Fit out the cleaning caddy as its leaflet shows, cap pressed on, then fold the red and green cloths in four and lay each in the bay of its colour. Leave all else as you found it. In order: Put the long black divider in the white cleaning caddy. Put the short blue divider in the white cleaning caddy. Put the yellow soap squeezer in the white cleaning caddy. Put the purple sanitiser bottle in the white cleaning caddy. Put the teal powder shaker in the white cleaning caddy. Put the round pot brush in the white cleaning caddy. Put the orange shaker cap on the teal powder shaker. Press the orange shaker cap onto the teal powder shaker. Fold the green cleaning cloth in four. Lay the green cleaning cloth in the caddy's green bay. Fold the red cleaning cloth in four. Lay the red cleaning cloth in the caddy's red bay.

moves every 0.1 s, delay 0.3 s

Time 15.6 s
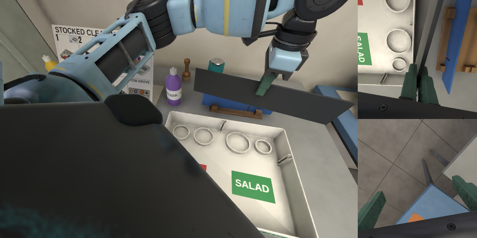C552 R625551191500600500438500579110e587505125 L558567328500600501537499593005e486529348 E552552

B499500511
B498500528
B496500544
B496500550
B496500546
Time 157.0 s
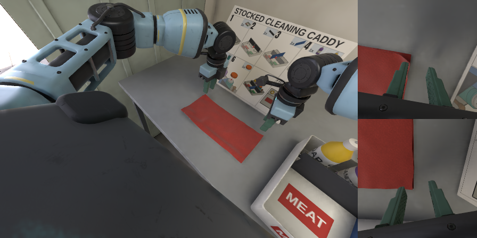C554 R578603319499600501554500584037e591525247 L533607367499600500576501565030e462540344 E540554

R496498495501483500500
R495498494500482500500
R495499493500482500500e503495495
R495499493501482500503
R495500493501482500500
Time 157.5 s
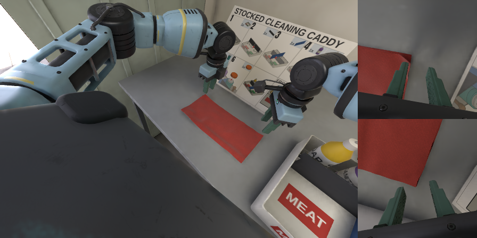C554 R576601316499600502523498597040e594524244 L533608367499600500576501565030e462540345 E540554

R494501492501482501500
R493501492501483501500
R493501492501483500504
R493501491501482500500
R493501491501482500500e504499496
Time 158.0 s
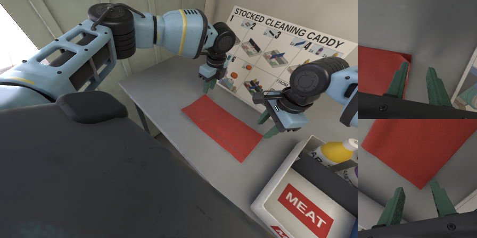C554 R572601312498600503485496599043e598523240 L533608367499600500576501565030e462540345 E540554

R493501491500483500500e503498496
R494501491500483500503e503498496
R494501491501482500500
R493501491501482500500
R493501491501482501500
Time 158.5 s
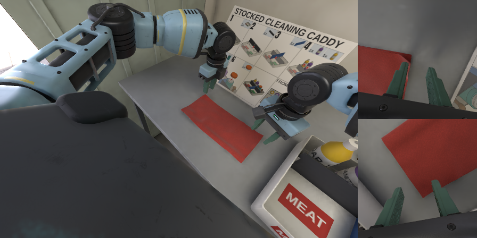C554 R569601307497600504457495590050e599523238 L533608367499600500576501565030e462539345 E540554

R494502491501484501500
R496501495500490500500
hold
R500500500
hold
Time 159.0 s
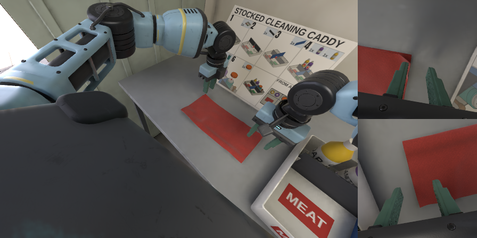C554 R565602302495600505431493572050e602523236 L533607367499600500576501565030e461539345 E540554

R500502500
R498511501500501500500
R497521502500502500500e496508507
R496526502500502500500
R497524502500502500500
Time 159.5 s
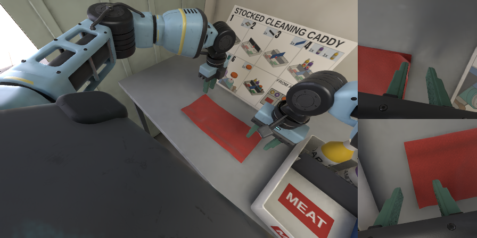C554 R565602303496600504430494571050e602523236 L533607367499600500576501565030e461539345 E540554

R498519500
R499513500
R500506500
hold
hold
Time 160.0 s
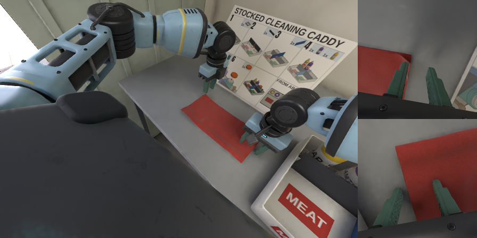C554 R564614303496600504432494573050e600529239 L533607367499600500576501565030e461539345 E540554

hold
R498504502501500501489
R496504505502500502477
R493504508503500504500
R493503508503499504490
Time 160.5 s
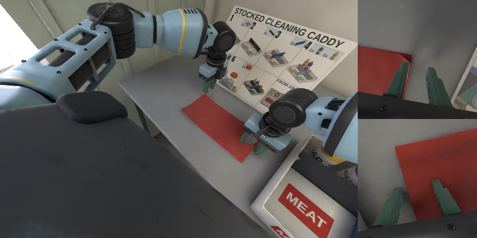C554 R564614303497600504432495573050e600529240 L533607367499600500576501565030e462539345 E540554

R492503508503499503490
R493503507502500502490
R494503506502500502491 L500500501
R495503504501500501495
R496503504501499501494
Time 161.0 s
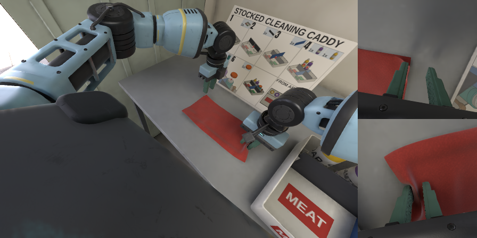C554 R562614306494600507432491573013e600530240 L533607367499600500576501565030e461539345 E540554

R498503503
R499503501
hold
hold
R500490499
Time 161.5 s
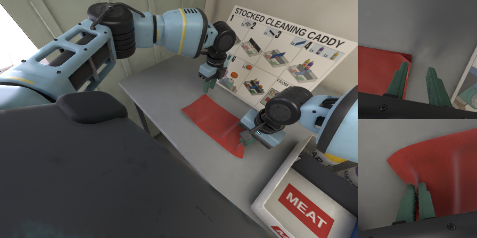C554 R560614308493599508432489573007e599531241 L533607367499600500576501565030e462539345 E540554

R501477497e502484495
R503470491499501500500e505478491
R503471483498501499500e507477486
R503473475498501498500
R503474468497501498500
R503475463497501497500
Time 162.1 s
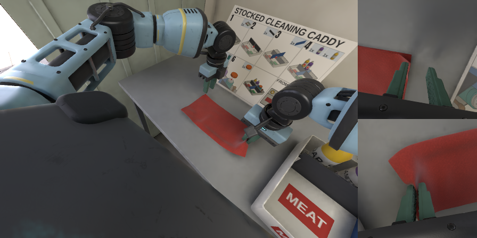C554 R560606306492599508433489573007e600526238 L533607367499600500576501565030e462539344 E540554

R503475463497501497500
R504476463496502498500
R507478463496502498500e508480473
R511482463497501498500
R516486462498501498500
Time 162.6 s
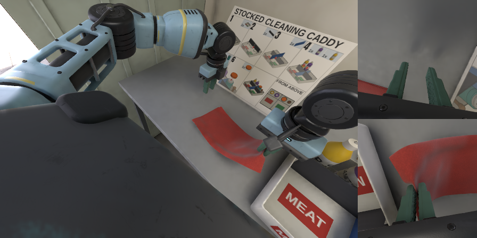C554 R562593289497600504434495575007e606514227 L533608367499600500576501565030e462540345 E540554

R523491461
R529496461e516500454
R531498462
R532499463499500500500
R532501464e513518450
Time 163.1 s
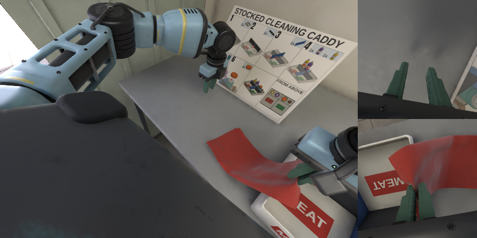C554 R569583268500600501435500576006e613508208 L533607367499600500576501565030e462539345 E540554

R533502466e511523450
R533501468e507523451
R532501469e501518456
R529502472e499518460
R526501475e498522465
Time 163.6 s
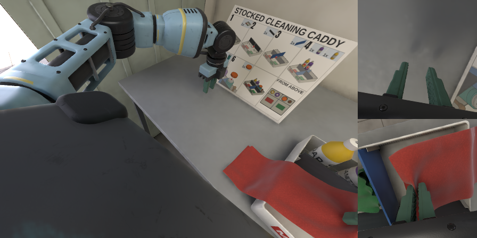C554 R588583247500600500435500576006e621517175 L533607367499600500576501565030e461539345 E540554

R522501478
R520501481
R518500483
R517500484
R517500484
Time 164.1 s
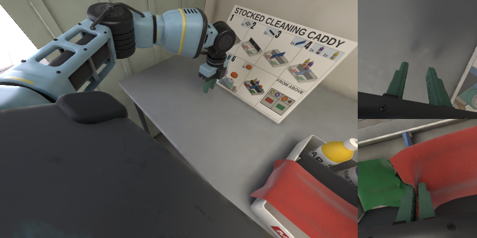C554 R602584233500600500435500576006e620525159 L533607367499600500576501565030e461539345 E540554

R516501484
R510501490
hold
hold
hold
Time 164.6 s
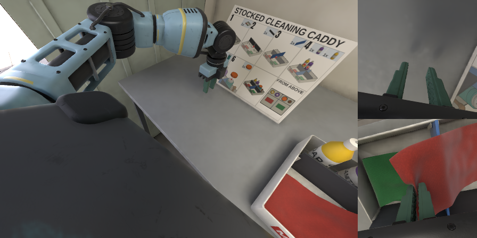C554 R611584224500600500435500576006e617531147 L533607367499600500576501565030e461539345 E540554

hold
hold
R490499512
R479499524
R475501529e510483535
